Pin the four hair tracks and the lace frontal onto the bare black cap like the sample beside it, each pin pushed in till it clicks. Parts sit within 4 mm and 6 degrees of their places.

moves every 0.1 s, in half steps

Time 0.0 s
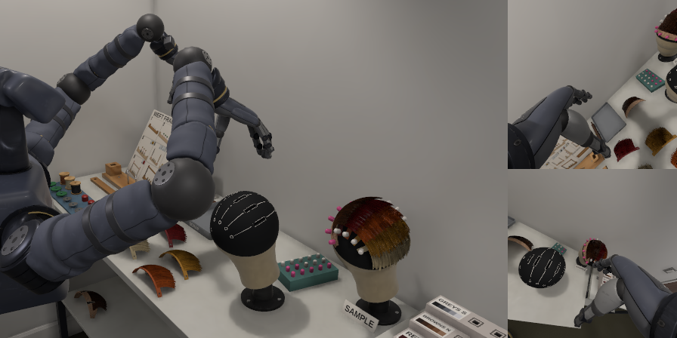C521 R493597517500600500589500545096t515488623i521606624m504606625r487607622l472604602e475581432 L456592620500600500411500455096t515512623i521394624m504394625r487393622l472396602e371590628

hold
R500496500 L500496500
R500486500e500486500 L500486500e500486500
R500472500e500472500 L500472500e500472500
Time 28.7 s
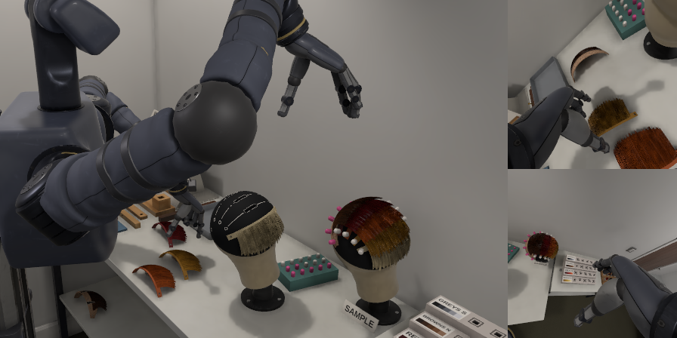C521 R528559472500600500598500521096t515488623i521606624m504606625r487607622l472604602e490544394 L453688596474594479426466442063t515506625i515400625m506457574r490460566l479461559e385590621

hold
L499510502
L499522502
L499540502
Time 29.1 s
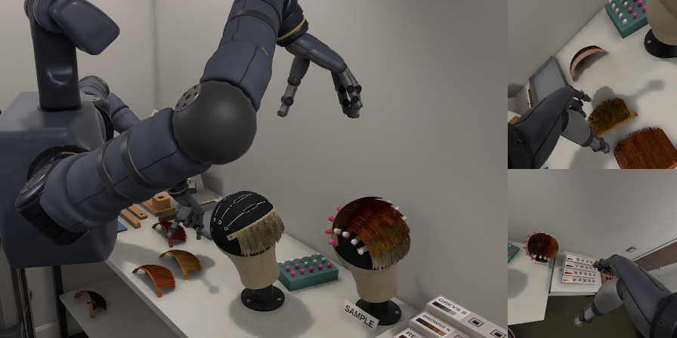C521 R528559472500600500598500521096t515488623i521606624m504606625r487607622l472604602e490544394 L453690597474594479426466442063t515506625i515400625m506457574r490460566l479461559e387590621

L501554503
L501558503
L499554502
L500540500e527514501
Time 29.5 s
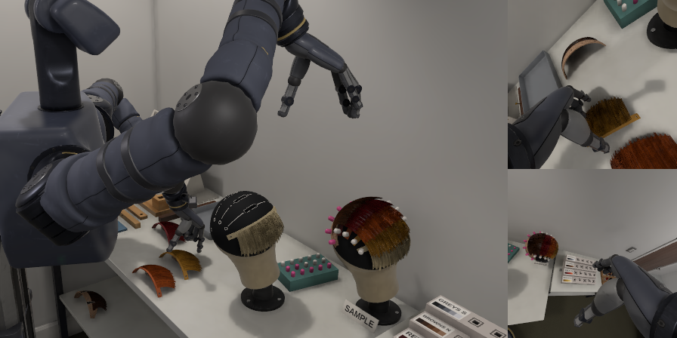C521 R528559472500600500598500521096t515488623i521606624m504606625r487607622l472604602e490544394 L453702597473594479426466442063t515506625i515400625m506457574r490460566l479461559e396593623

L500524500e513512500
L498510499e503508499
hold
hold
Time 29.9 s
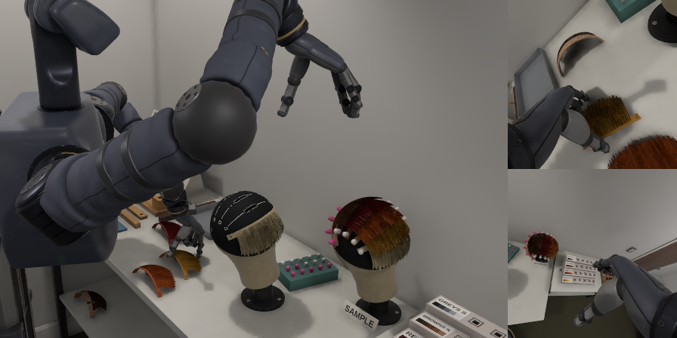C521 R528559472500600500598500521096t515488623i521606624m504606625r487607622l472604602e490544394 L453705597474594479426466442063t515506625i515400625m506457574r490460566l479461559e398595623

Lt500497500i500505500
L500500500t500489500i500513500
Li500512500
Lt500494500i501500500
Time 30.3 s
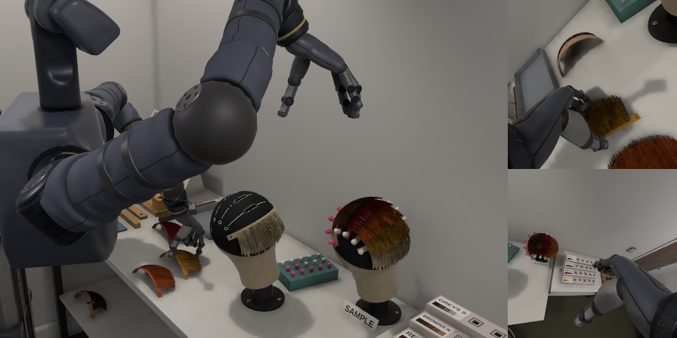C521 R528559472500600500598500521096t515488623i521606624m504606625r487607622l472604602e490544394 L453705597474594479426466442053t515501625i515408625m506457574r490460566l479461559e398595623

Lt500499501i501503501
Lt500495501i501509501m500500498r500500498l500500498
L500498500t500492501i500514501m500500497r500500497
L500488500t500489501i500511501m500500497r500500497l501500497
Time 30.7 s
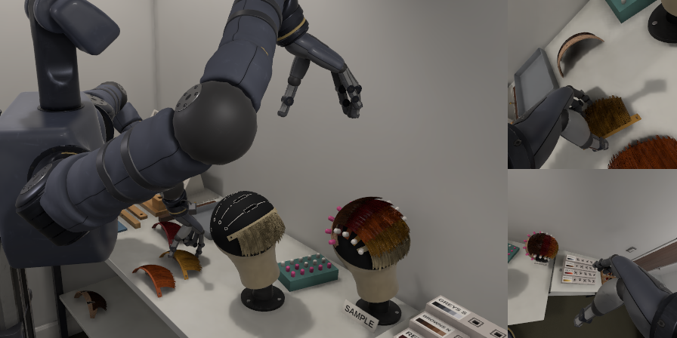C521 R528559472500600500598500521096t515488623i521606624m504606625r487607622l472604602e490544394 L453705597474594479426466442054t515501625i515409626m506457572r490460564l479461558e398595623

L500472500t500488501i500511501m500500497r500500497
L501454498502504501500m500500497r500500497l501499498
L501436496503510503500t501488501m500500497r500500497l500500498
L506416496504518506500m500500497r500500497l500500498
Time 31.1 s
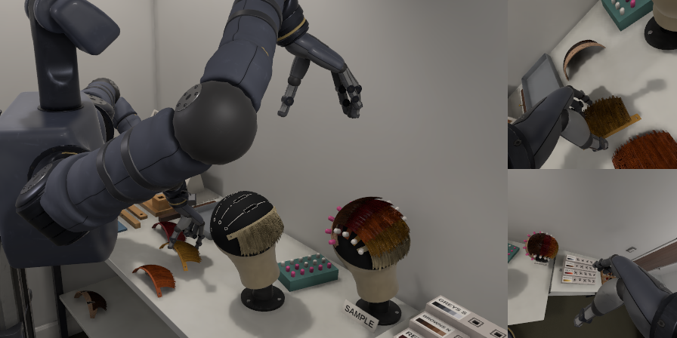C521 R528559472500600500598500521096t515488623i521606624m504606625r487607622l472604602e490544394 L453696597472594481424467444053t515501625i515409626m506457568r490460560l479460555e392591622

L512402491504524506500
L516394485506528508500m500500497r500499498l500499498
L520392480507528509500
L524394475507530509500
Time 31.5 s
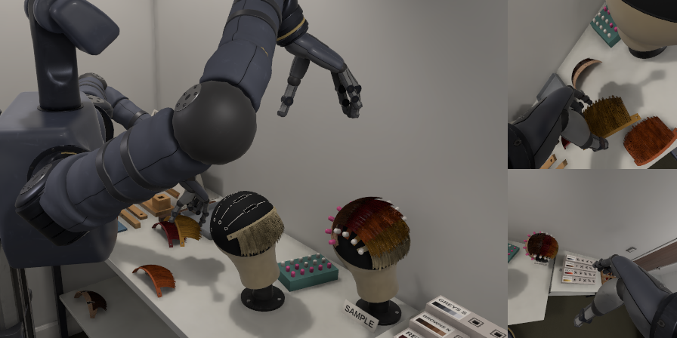C521 R528559472500600500598500521096t515488623i521606624m504606625r487607622l472604602e490544394 L456673594465593492416465458053t515501625i515409626m506457565r490459558l479459553e385588621

L528396470507532511500m500499498r499499499l500499498
L534398465507534511500
L538400460507534511500
L540404455507534511500m500499499r500499499
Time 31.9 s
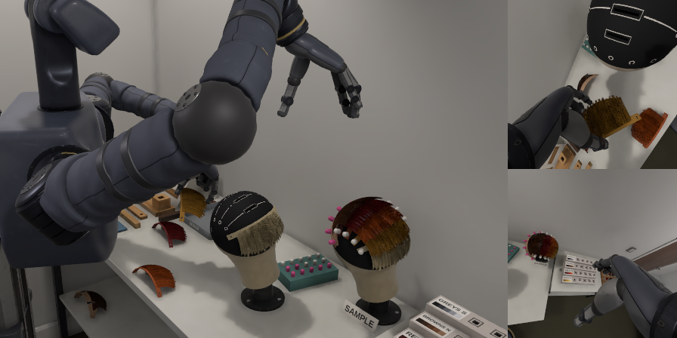C521 R528559472500600500598500521096t515488623i521606624m504606625r487607622l472604602e490544394 L461654589459591505411461475054t515501625i515409626m506456563r490459557l478459551e393588623

Re500500500 L542408449507536511500e597486509
L547414445509536512500e612472502
L551420440509536510500e622470493
L554428432509536512500e625464483
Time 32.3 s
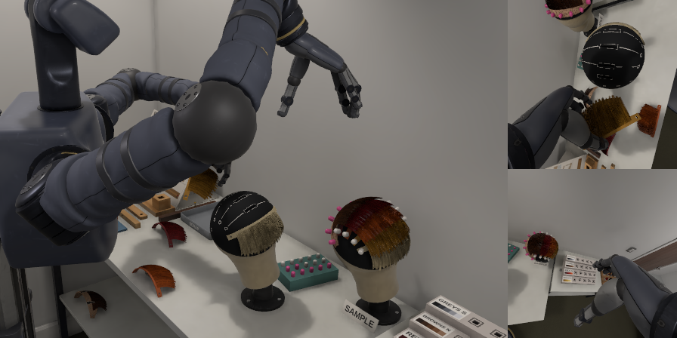C521 R528559472500600500598500521096t515488623i521606624m504606625r487607622l472604602e490544394 L471634578455587522411455496054t515501625i515409626m506455562r490458556l478458551e416584623

L556436427507536511500e629464468
L560444422509534512500e628462457
L561456418509534512500e624464445
L563472412507536509500e615464433
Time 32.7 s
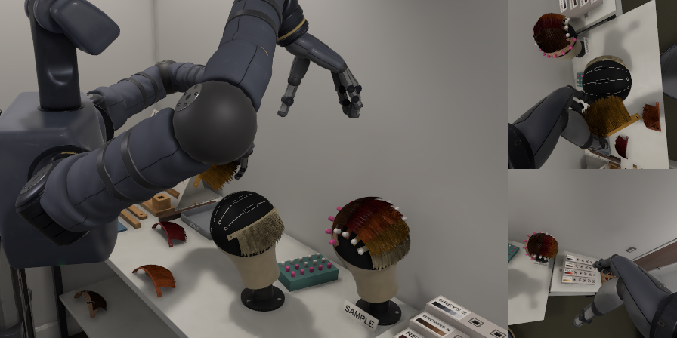C521 R528559472500600500598500521096t515488623i521606624m504606625r487607622l472604602e490544394 L483620563456581539416447516054t515501625i515409626m506455562r490458556l478458551e444576613

L565486408507536509500e604456425
L563504408507532509500e596466417
L563520412506530508500e588488415
L559544419506530508500
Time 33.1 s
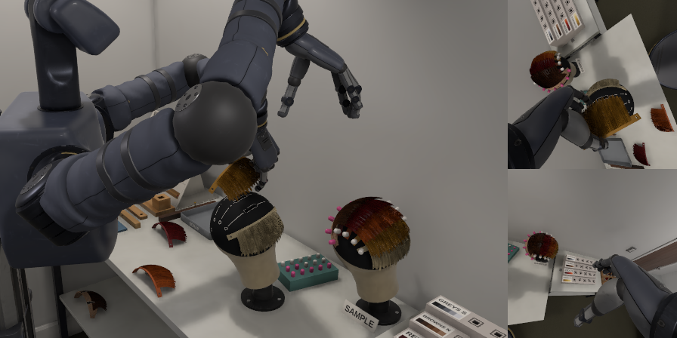C521 R528559472500600500598500521096t515488623i521606624m504606625r487607622l472604602e490544394 L499619542463575556429439534054t515501625i515409626m506455562r490458556l478458551e465569596

L552562432506530506500
L536574458505524504500
L521576482503520503500
L506560502501512503500
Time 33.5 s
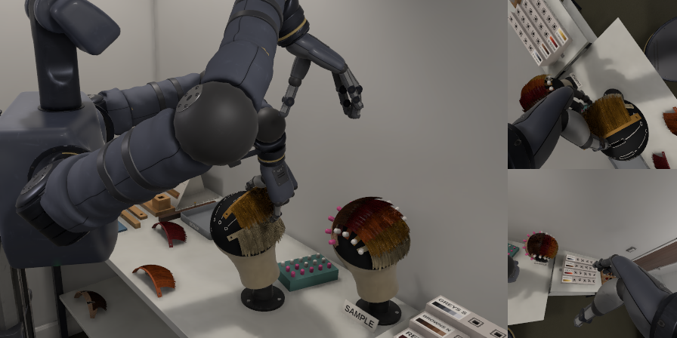C521 R528559472500600500598500521096t515488623i521606624m504606625r487607622l472604602e490544394 L507632532470571564438435543054t515501625i515409626m506455562r490458556l478458551e475576584

L498538512500506500500
L497516509500504500500
hold
hold
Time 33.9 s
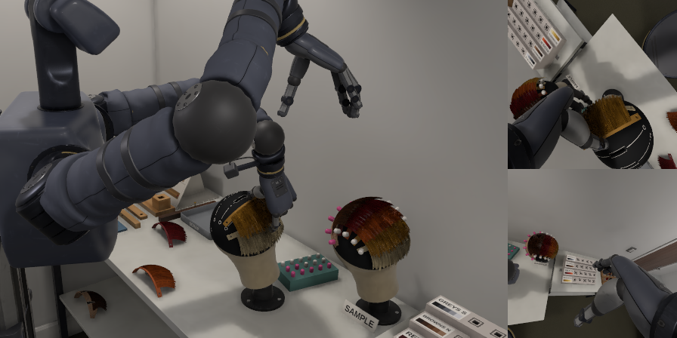C521 R528559472500600500598500521096t515488623i521606624m504606625r487607622l472604602e490544394 L507639533473570566441434546054t515501625i515409626m506455562r490458556l478458551e475579585

L500500500
hold
hold
hold
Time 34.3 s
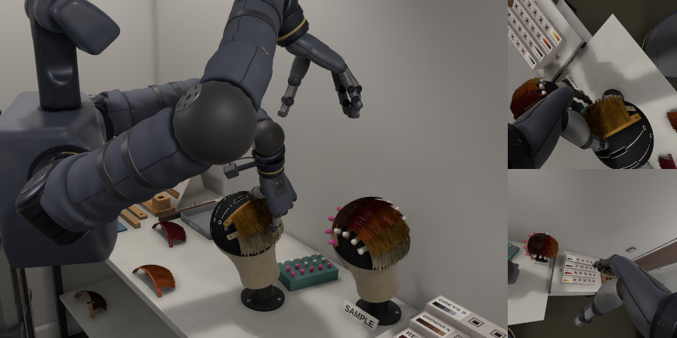C521 R528559472500600500598500521096t515488623i521606624m504606625r487607622l472604602e490544394 L507639533473570566441434546054t515501625i515409626m506455562r490458556l478458551e475579585

hold
hold
hold
hold
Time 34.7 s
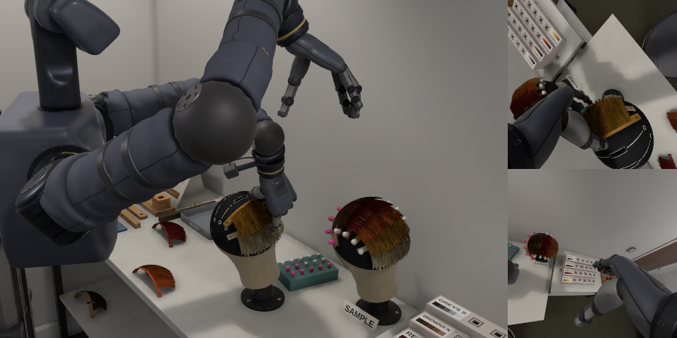C521 R528559472500600500598500521096t515488623i521606624m504606625r487607622l472604602e490544394 L507639533473570566441434546054t515501625i515409626m506455562r490458556l478458551e475579585

hold
L499504502500498500500
L496508505502498501500
L495512509
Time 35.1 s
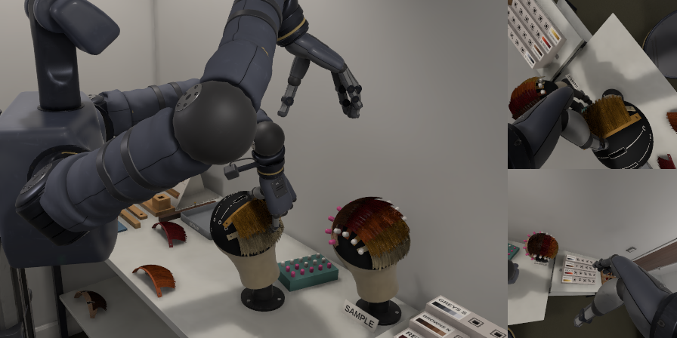C521 R528559472500600500598500521096t515488623i521606624m504606625r487607622l472604602e490544394 L507640534472570566441433545054t515501625i515409626m506455562r490458556l478458551e475580585

L497514509
L497510508
L498506506
L501504503
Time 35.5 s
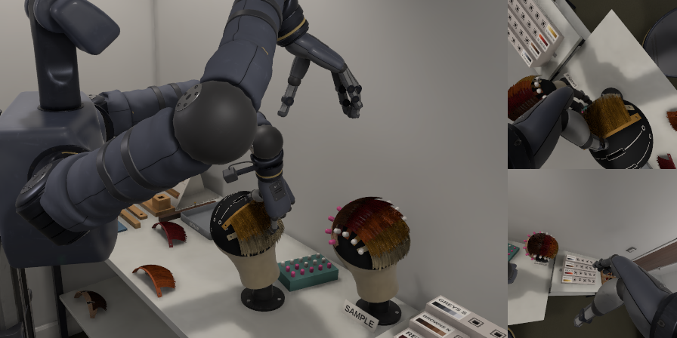C521 R528559472500600500598500521096t515488623i521606624m504606625r487607622l472604602e490544394 L506642535472569566441433545054t515501625i515409626m506455562r490458556l478458551e474581586

L502504501
L504504501
L503504503
L499502502
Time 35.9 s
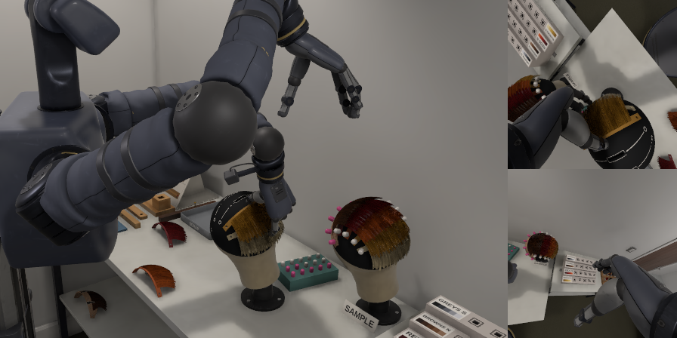C521 R528559472500600500598500521096t515488623i521606624m504606625r487607622l472604602e490544394 L507643536472569567441433545054t515501625i515409626m506455562r490458556l478458551e474581586

L497502503e497490503
Le497490503
L499502502
hold
